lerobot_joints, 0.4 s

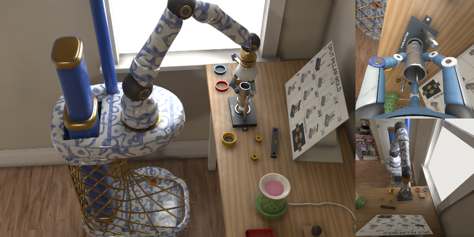R joints -30 28 -17 109 10 45 9, 479 118 132, 0 -1 -100, 100 -4 0, 38, tips 0 -27 146, 22 13 145, -25 14 146. Torso joints 525. Base. Camera 179 -1242 1537, 1 66 -75, 100 -4 -2
{"j1.pos": -29.5, "j2.pos": 27.6, "j3.pos": -16.8, "j4.pos": 109.0, "j5.pos": 10.4, "j6.pos": 45.1, "j7.pos": 9.2, "grip.pos": 27, "thumb_x.pos": 0.0, "thumb_y.pos": -27.0, "thumb_z.pos": 145.6, "index_x.pos": 22.3, "index_y.pos": 12.6, "index_z.pos": 145.4, "middle_x.pos": -25.0, "middle_y.pos": 14.4, "middle_z.pos": 145.6, "t1.pos": 524.6, "forward.pos": 0.0, "left.pos": 0.0, "turn_left.pos": 0.0}

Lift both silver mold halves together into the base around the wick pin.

{"j1.pos": -28.7, "j2.pos": 29.6, "j3.pos": -16.1, "j4.pos": 109.5, "j5.pos": 11.4, "j6.pos": 42.9, "j7.pos": 8.4, "grip.pos": 17, "thumb_x.pos": 0.0, "thumb_y.pos": -15.9, "thumb_z.pos": 141.3, "index_x.pos": 8.3, "index_y.pos": 6.6, "index_z.pos": 140.4, "middle_x.pos": -10.6, "middle_y.pos": 6.4, "middle_z.pos": 139.4, "t1.pos": 524.3, "forward.pos": -0.1, "left.pos": -0.1, "turn_left.pos": 0.0}
